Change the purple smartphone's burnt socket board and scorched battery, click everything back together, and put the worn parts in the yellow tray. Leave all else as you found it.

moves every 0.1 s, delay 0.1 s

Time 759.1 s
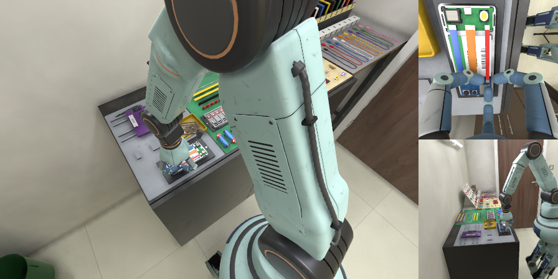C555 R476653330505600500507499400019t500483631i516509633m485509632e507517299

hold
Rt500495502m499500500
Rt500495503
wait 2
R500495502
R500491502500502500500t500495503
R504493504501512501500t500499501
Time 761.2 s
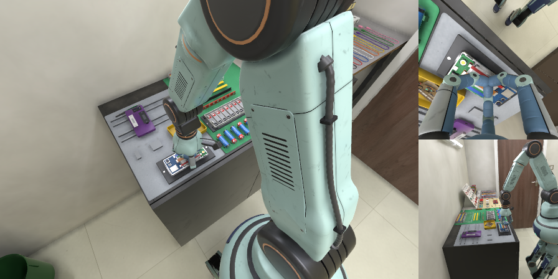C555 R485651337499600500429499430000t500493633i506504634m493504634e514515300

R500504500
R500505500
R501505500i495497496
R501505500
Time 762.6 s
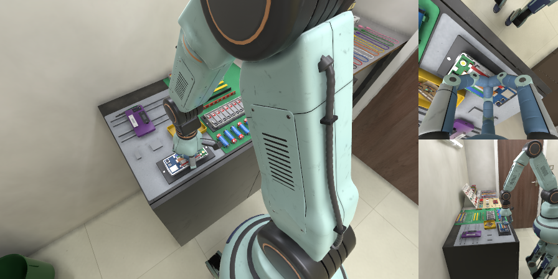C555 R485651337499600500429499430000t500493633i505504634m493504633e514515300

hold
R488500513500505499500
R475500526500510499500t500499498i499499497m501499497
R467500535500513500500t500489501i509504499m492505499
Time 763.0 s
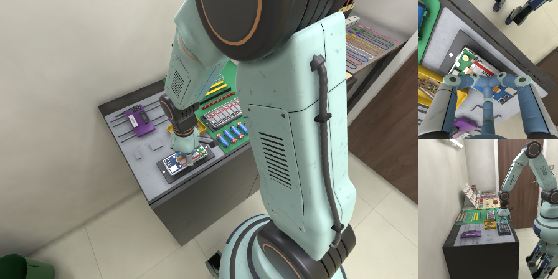C555 R480650342500600500424500435000t500493633i505504633m493504633e511517303

R464500539500514500500t500483501i515508499m486508500
R463500539501515500500t500485501i515508500m487508501
R462500539501515501500
R462500540501515501500t500497499
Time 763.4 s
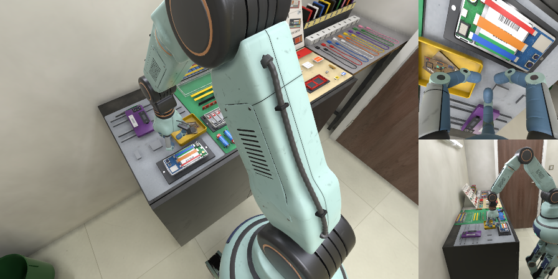C555 R464650359500600500411500454031t500476634i520511632m480512633e503526312

R462500540500515500500
R462500540500515500500
R463500540501514501500
R463500539501514501500
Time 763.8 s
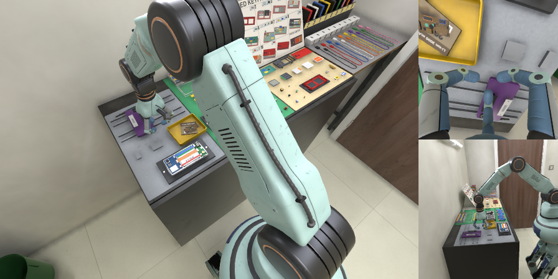C555 R447650377500600499403500475034t500475633i522512632m478512633e494540321

R464500538501514501500
R471500531501512500500
R479500523501508500500
R488499512501504501500
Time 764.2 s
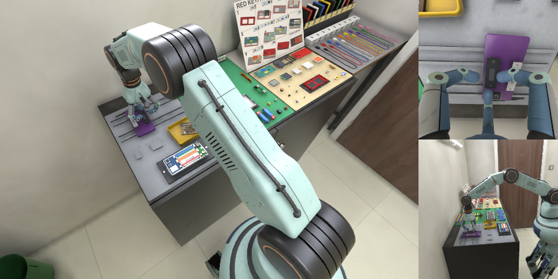C555 R435650390501600499400501492034t500475633i522512632m478512633e487556329

R496500504
hold
hold
R500507498500503500500
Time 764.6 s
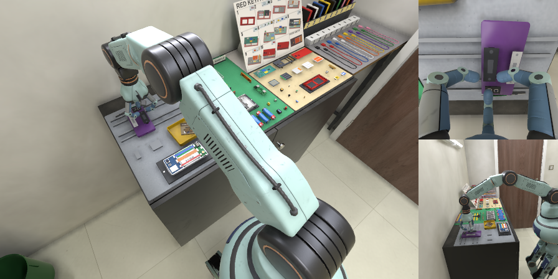C555 R434650391500600500400500493034t500475633i522512632m478512633e486557329

R500514497500505500500
R500511498
hold
hold
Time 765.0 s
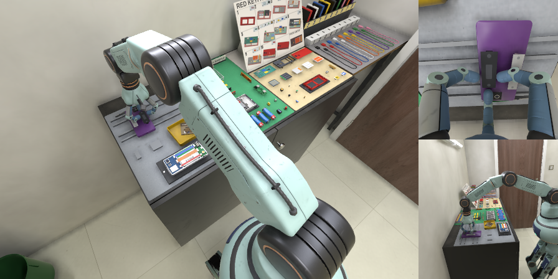C555 R434654390500600500400500498034t500475633i522512632m478512633e486558329

Rt500506500i496498500m504497500
hold
Rt500505500i496498500m504498500
Rt500503500i496498500m505498500
Rt500498500i501500500m505498500
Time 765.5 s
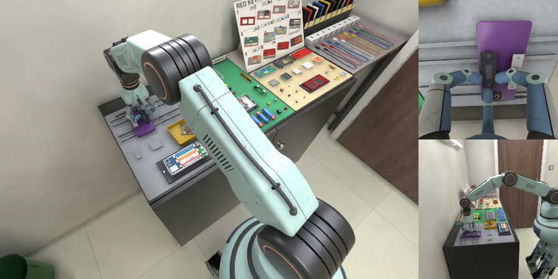C555 R434654391500600500400500498024t500481633i518511633m483510633e486558329

Rt500499500i500499500m501500500
Rt500501499i498499499m501499499
hold
Ri497498499m501499499
hold
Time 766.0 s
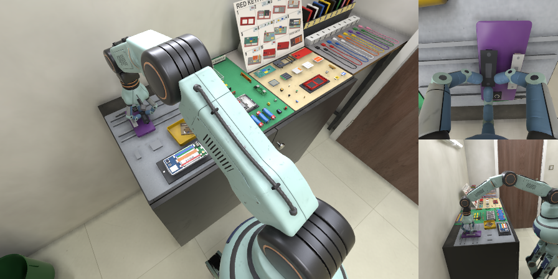C555 R434654390500600500400500498021t500480632i517510632m485509632e486558329

hold
hold
R500494500
R500488500
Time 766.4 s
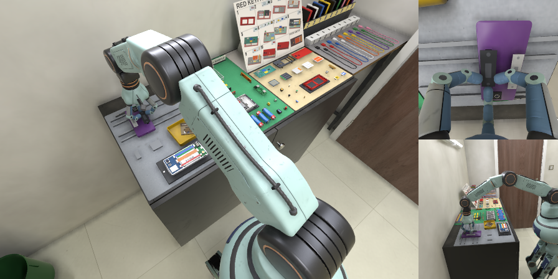C555 R434653390500600500400500498021t500480632i517510632m485509632e486558329

R500490500
hold
hold
R512495491
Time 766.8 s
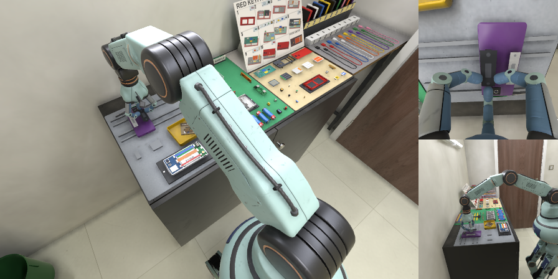C555 R434651390500600500400500498021t500480632i517510632m485509632e487557329

R526490482
R535490476501499500500
R539496474501498500500
R540499473
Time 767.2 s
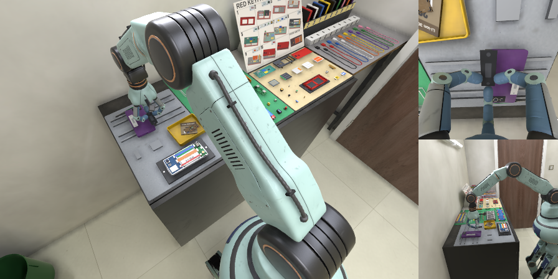C555 R447648381499600501400499496021t500480632i517510632m486508632e495540322

R540500473500499500500
R540500473
R540500473500499499500
R541500473500498499500
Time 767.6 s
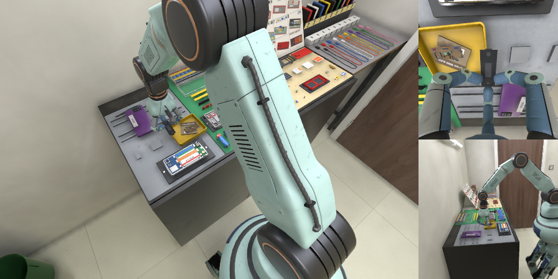C555 R465648369499600502400499495021t500480632i517510632m486508632e504528315

R541500473500498500500
R540501473
R538503474500499500500
R532505478
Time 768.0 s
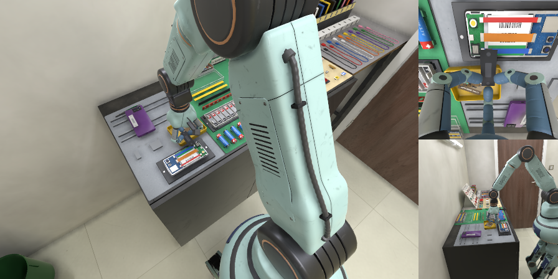C555 R482648357498600503400498492021t500480632i517510632m486508632e513519308

R524507483500499499500
R513505491
hold
hold
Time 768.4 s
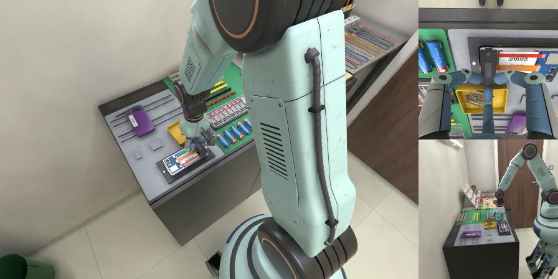C555 R489650353499600503400499491021t500480632i517510632m486508632e516517306

hold
R499502501
R498505501
R498506501
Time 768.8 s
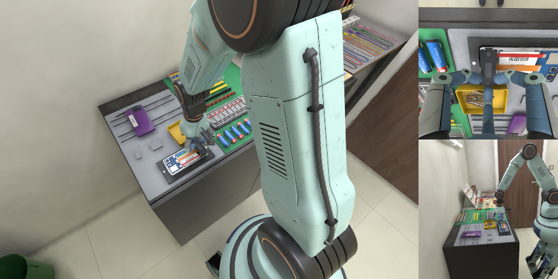C555 R489651353499600503400499491021t500480632i517510632m486508632e515518307

R499505500
hold
hold
hold
hold
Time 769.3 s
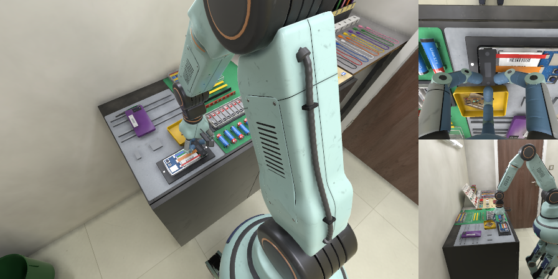C555 R488652353499600503400499491021t500480632i517510632m486508632e514519308

R500501501i498498499m501499500
Rt500500499i500499499m499501500
Rt500497500i503501500m495503501
R500500500t500495500i505503500m492505501
R500500500500499500500t500495501i505503501
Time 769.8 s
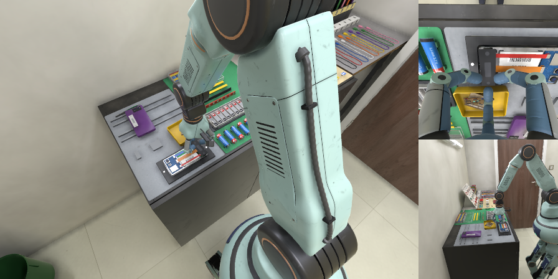C555 R488653353499600503400499491027t500478632i519511632m482510632e514519308

Rt500497500i505503500
Ri502501500
hold
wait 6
R500495500
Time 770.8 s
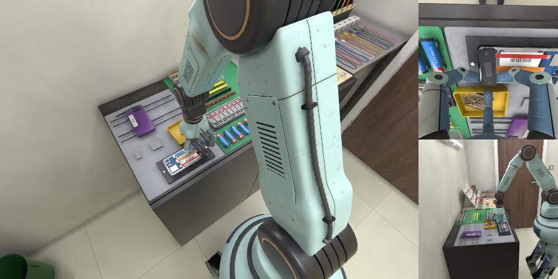C555 R488653353499600503400499491035t500475632i523513633m478513633e514519308

R501490499
R501492498
R502498497499501500500t500506500i496498500m504497500
R503501496
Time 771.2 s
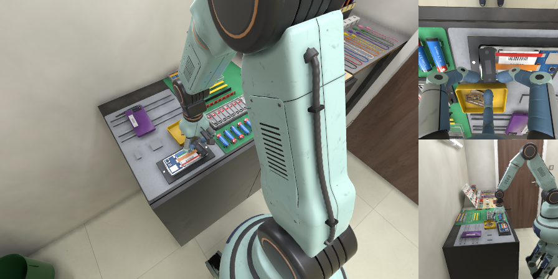C555 R489650352499600502400499491033t500476632i522513633m479512633e516517306

R503501496i496498500m505497500
R503500496499500499500t500503500i496497500m505497500
R503500496t500502500i496497500m505498500
R503500496t500503500i496497500m505498500
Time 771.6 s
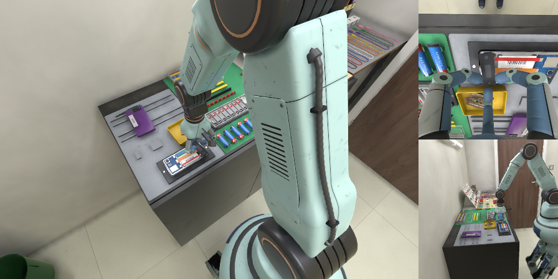C555 R490650351500600501400500492022t500481632i517510633m484509633e516517306

R503500496t500503500i496498500m505497500
R502500496499500500500t500504500i495498500m505497500
R502500497t500504500i495498500m505497500
R502500498t500504500i496497500m505497500
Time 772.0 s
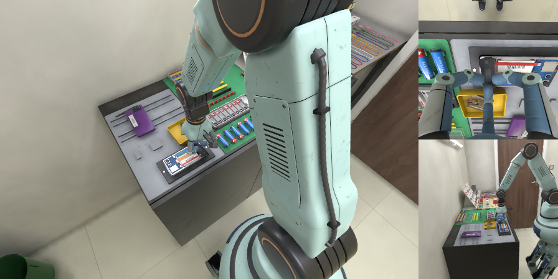C555 R491650349500600501400500492011t500485633i512507633m490506633e517516305

R502500498t500504500i496497500m505497500
Rt500505500i496497500m505497499
R500500499500501500500t500505500i495498500
Rt500505500i495498499
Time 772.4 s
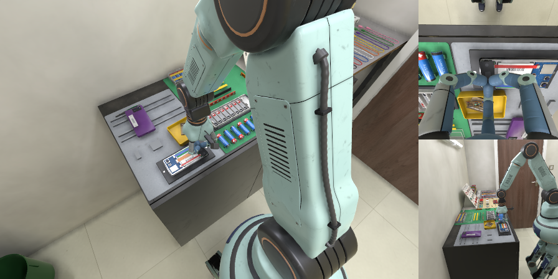C555 R492650348500600501400500492001t500490633i508504633m495503633e517516304

Rt500503500i497499499m501499499
Rt500502498i496498497m505497497
R500502500499498500500t500502498
R500504500499497500500
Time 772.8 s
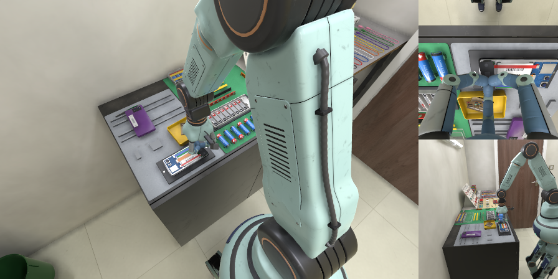C555 R492650348500600500400500491000t500492633i507504634m494503634e517516305

R500505500500497500500t500503498
R500505500
R500503499500502500500
R500501500500506500500
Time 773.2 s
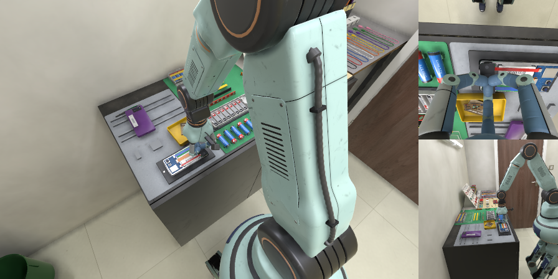C555 R492652348500600500401500490000t500492633i507504634m494503634e516517306

R500501500500507500500
R500501500500507500500t500502498i495498497m504498497
R500501500500505500500
hold
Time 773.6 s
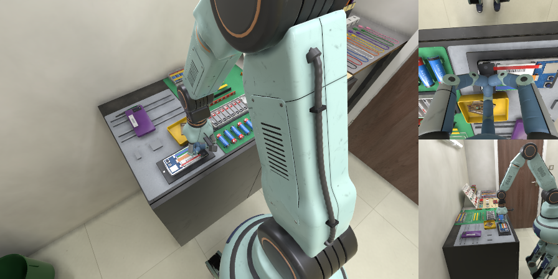C555 R492652348500600500400500499000t500492633i507504633m494503634e516517306

hold
R500501501500502500500m504499497
R500501501500504500500
R500501501500505500500
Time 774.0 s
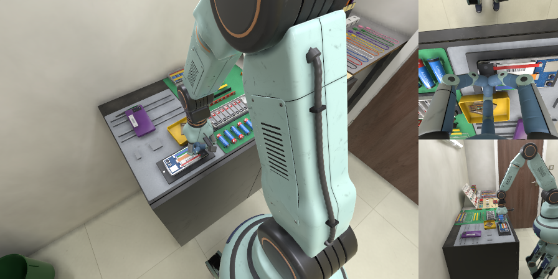C555 R492652348500600500400500502000t500492633i507504633m494503633e516517306

R500501501500504500500t500502499
R500503501
R500506501500501500500
R500508501
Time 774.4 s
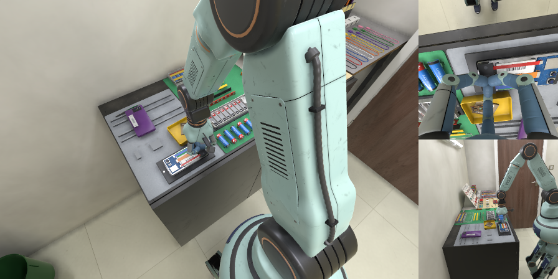C555 R492652349499600500400500506000t500492632i507504633m494503633e516518307

R500509500
hold
R500508501i495498499
hold
Rt500502500m505498499
hold
R500504501
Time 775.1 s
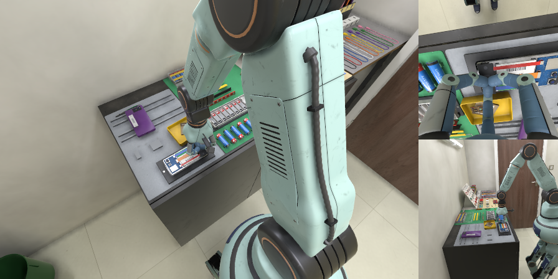C555 R492653349499600500400499506000t500492632i508503632m494503632e515518307

R501499501
R500495501
R500492500t500503499
R500493500
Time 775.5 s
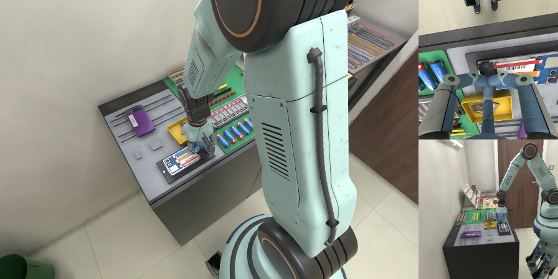C555 R492651348499600500400500506000t500492633i507504634m494503634e517517305

hold
hold
hold
R487501507t500501498i497499497m503499497
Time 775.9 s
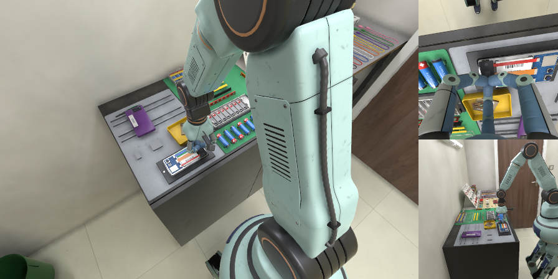C555 R492650348500600500400500506000t500492633i507504634m494503634e517516305

R473501515500499500500t500495499i503502498m497502498
R463500521500498500500t500489501i509506499m490506499
R459500523500497500500t500488502i511507500m488507500
R458500524500497500500t500492500
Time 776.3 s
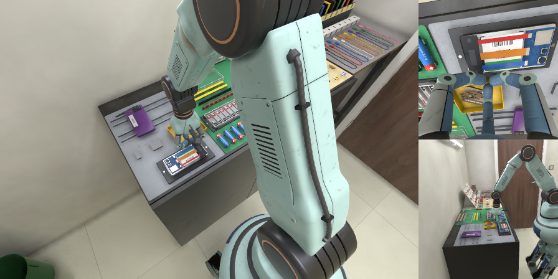C555 R475650358500600499400500503020t500481634i516509633m485508633e510522310

R457500524501498500500
R457501524501498500500i502501500
R458501524500497501500
R458500524500497501500
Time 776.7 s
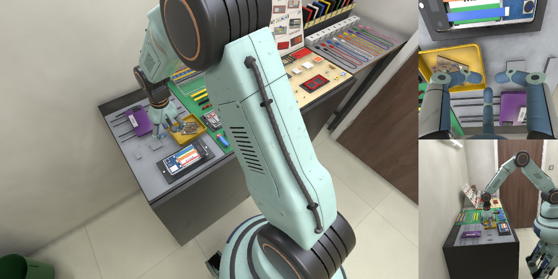C555 R459650368500600500400500500026t500479633i519511633m482510633e500531316

R457500524
R457501524501498501500
R457501524501497501500
R458500524500497501500
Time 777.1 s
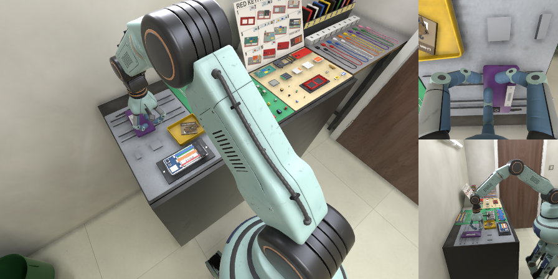C555 R440650378500600500400500496026t500479633i519511633m482510633e490544322

R461500523500498500500
R469500518
R477500513501499501500
R488500507
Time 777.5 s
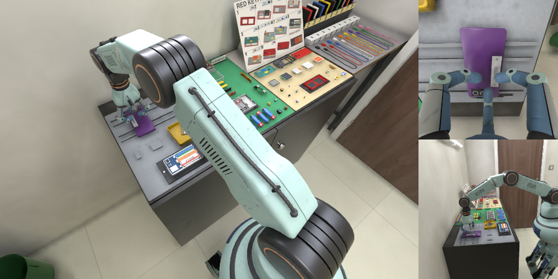C555 R426650386501600499400501494026t500479633i519511633m482510633e483559327

hold
hold
hold
R497507499500502500500
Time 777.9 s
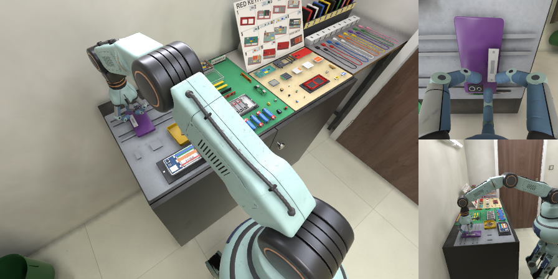C555 R425650387500600500400500494026t500479633i519511633m482510633e482560327

R494514498500504500500
R495511498
hold
hold
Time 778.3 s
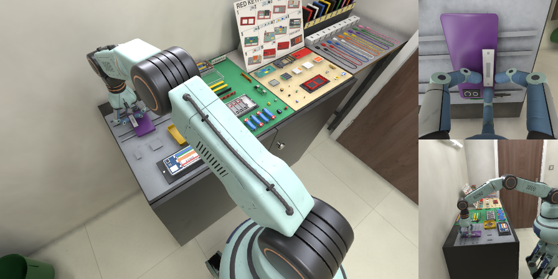C555 R423654386500600500400500497026t500479633i519511633m482510633e481563327

Rt500506500i496497500m505497500
hold
Rt500505500i495497500m505497500
Rt500504500i495498500m505497499
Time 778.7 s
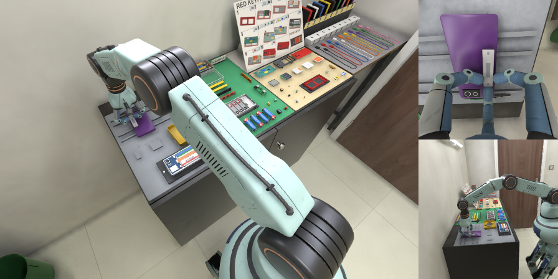C555 R423654386500600500400500497016t500484633i515508633m486508633e481563327

Rt500504500i495498500m505497499
Rt500500499i498499498m502499498
Ri499498498m502499498
Rt500500498
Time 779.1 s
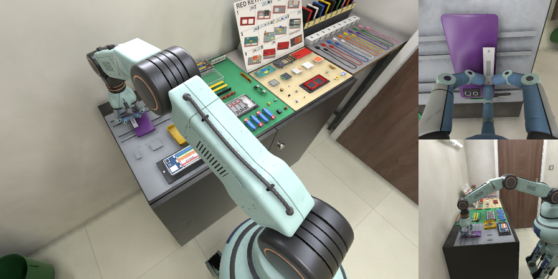C555 R423654386500600500400500497013t500485633i513508632m488506632e481563327

Rm501500499
hold
hold
R500493500
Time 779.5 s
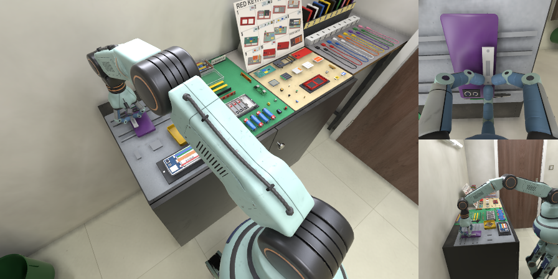C555 R423654386500600500400500497013t500484632i513507632m489507632e481563327

R500488500m499500500
R500490500
Ri500498499m501500499
hold
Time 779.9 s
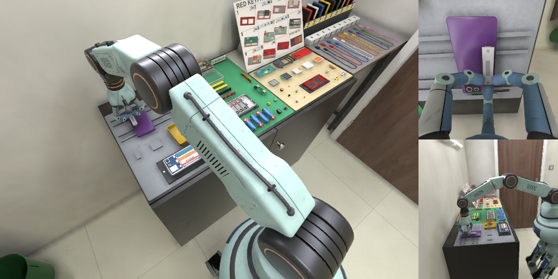C555 R423650386500600500400500497013t500485632i513507632m489507632e481561327

hold
R513495488
R527490474
R535490465501499501500
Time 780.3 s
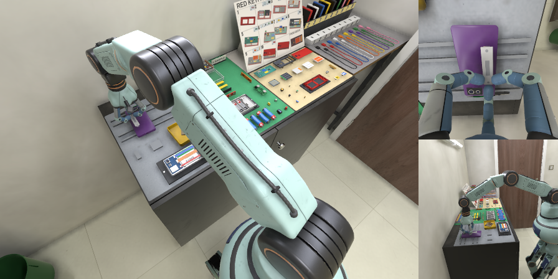C555 R429648381500600500400500497013t500484632i513507632m489507631e485551323

R538496462
R539499462500499500500
R540501462500498500500
R540500461
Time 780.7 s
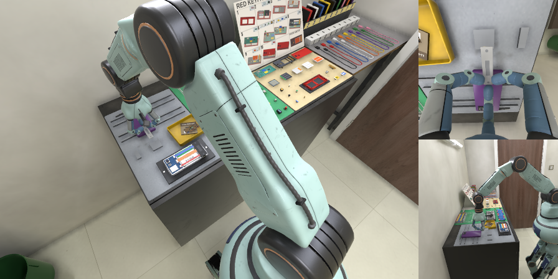C555 R445647364498600502400498495013t500484632i513507632m489507631e495532313

R540500461500499499500
R540501461500499500500
R538503462500499500500
R532506468
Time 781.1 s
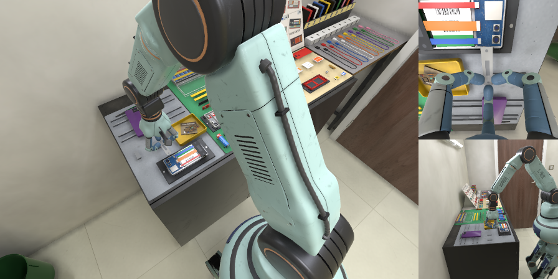C555 R462648347497600503400497493013t500484632i514507632m489507631e505520304

R524508476499499499500
R513506487
R504502496
R501501499500500500500
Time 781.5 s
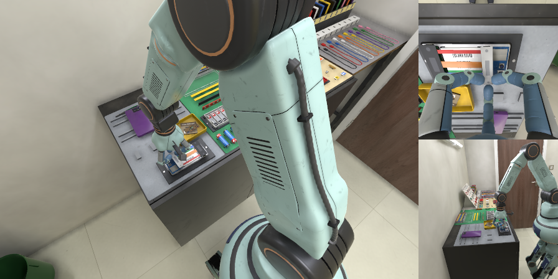C555 R469650340497600503400498492013t500484632i514507632m489507631e507518301

hold
R500500500
hold
R499502501499501499500
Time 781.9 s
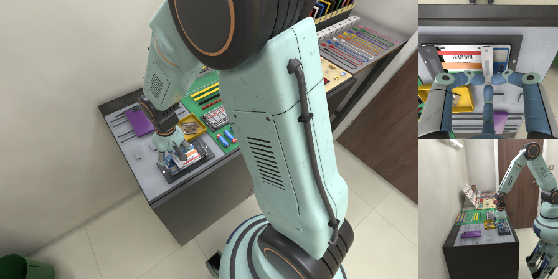C555 R469650340497600503400498492013t500484632i514507632m489507631e507518301

R499505501499502499500
R499506500499503499500
R499505500498503499500
hold
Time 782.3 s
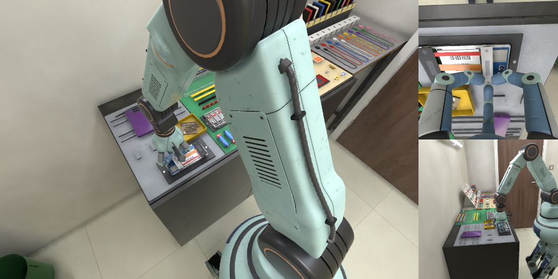C555 R469652340499600501400499496013t500484632i514507632m489507631e506520303

hold
R500500500
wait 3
R500501500i500499500
Rt500501500
Rt500499500i501501500m499501500
